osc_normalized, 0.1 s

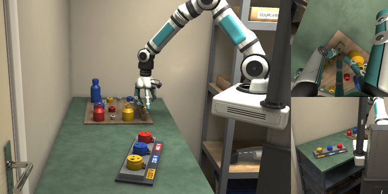R 583 62 96, 0 0 -100, 91 41 0, 21, tips 0 -19 146, 112 -37 129, 11 15 146, -11 15 146, -112 -36 129. Base. Camera -265 1391 581, 51 -81 -27, -84 -55 4

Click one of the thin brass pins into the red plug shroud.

[0.001, 0.000, -0.037, 0.000, 0.000, 0.000, 0.73, 0.000, 0.000, 0.000, 0.000, 0.000, 0.000, 0.000, 0.000, 0.000, 0.006, 0.000, 0.002, 0.000, 0.000, 0.000, 0.000, 0.000, 0.000]
